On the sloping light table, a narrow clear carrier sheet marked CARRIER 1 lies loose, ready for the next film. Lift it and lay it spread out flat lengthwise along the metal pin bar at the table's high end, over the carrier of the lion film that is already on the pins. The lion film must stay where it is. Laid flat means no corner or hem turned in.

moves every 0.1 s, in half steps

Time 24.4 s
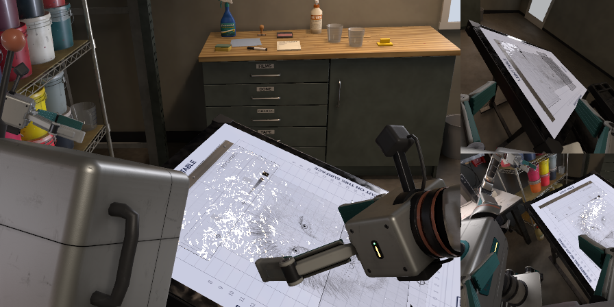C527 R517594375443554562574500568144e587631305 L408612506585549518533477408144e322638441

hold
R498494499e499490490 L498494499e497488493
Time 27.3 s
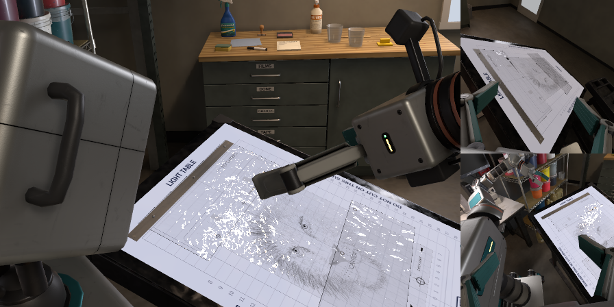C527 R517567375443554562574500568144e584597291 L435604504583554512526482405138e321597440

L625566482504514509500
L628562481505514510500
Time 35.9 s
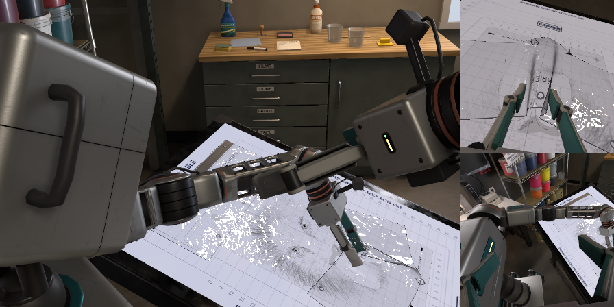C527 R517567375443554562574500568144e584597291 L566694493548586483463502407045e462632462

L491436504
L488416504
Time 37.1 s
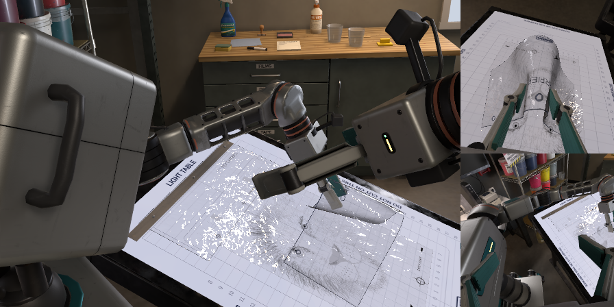C527 R517567375443554562574500568144e584597291 L553656498547586483463502407045e446615476

hold
hold
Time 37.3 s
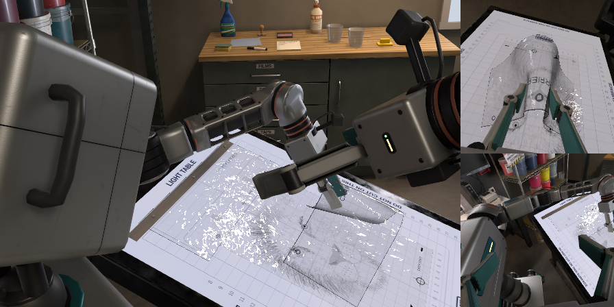C527 R517567375443554562574500568144e584597291 L553656498547587482462501407045e446615476

L476492511
L451482521
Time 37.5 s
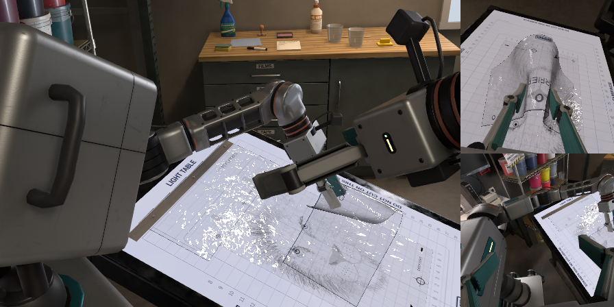C527 R517567375443554562574500568144e584597291 L551655499547587482462501407045e446615477

L420472537499500502500
L400464543499502502500
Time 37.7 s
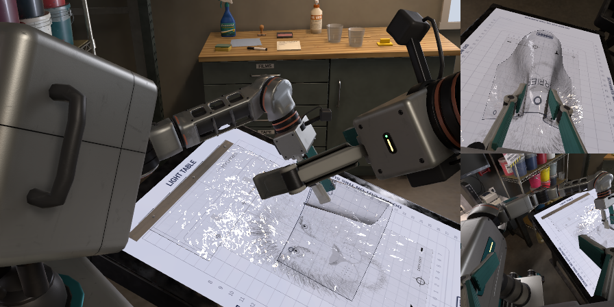C527 R517567375443554562574500568144e584597291 L544653502546587482462501407045e440615480

L389460548
L386460549499504502500e410486533
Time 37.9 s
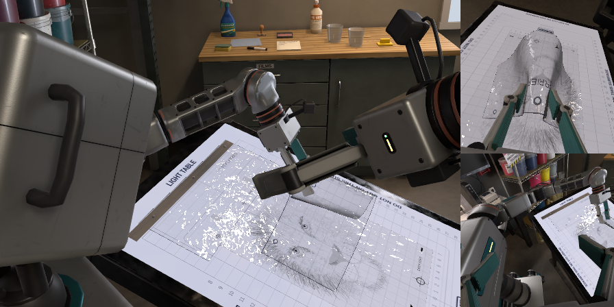C527 R517567375443554562574500568144e584597291 L535650506546587482462501408045e433613483

L386460549e416490528
L386460549498502503500
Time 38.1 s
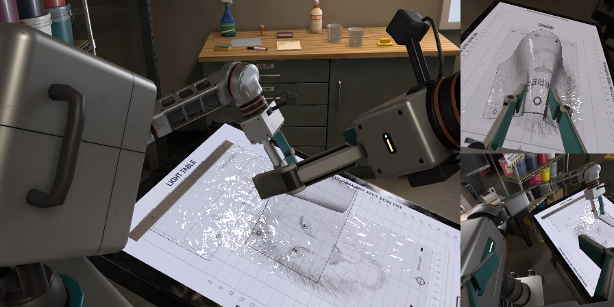C527 R517567375443554562574500568144e584597291 L526646510546587482461501408045e425613485

L386460549500502504500
L386462549
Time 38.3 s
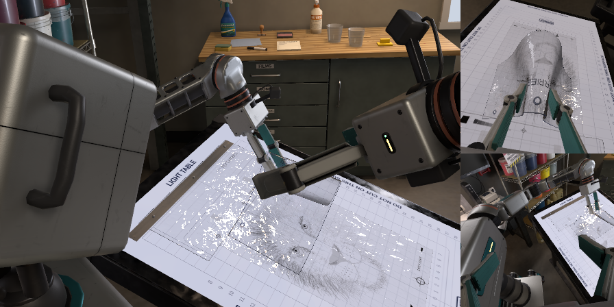C527 R517567375443554562574500568144e584597291 L516643514545587482461501408045e418611487

L390472547500504504500
L393486546
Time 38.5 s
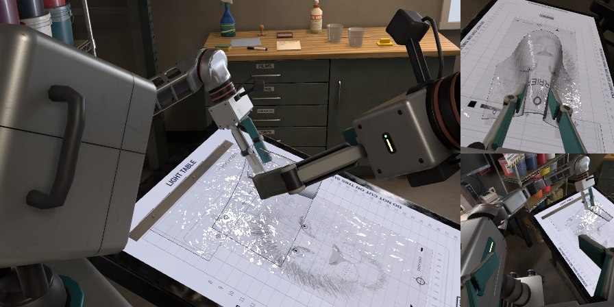C527 R517567375443554562574500568144e584597291 L507640518544588481460501408045e412610488

L400508543
L406530540
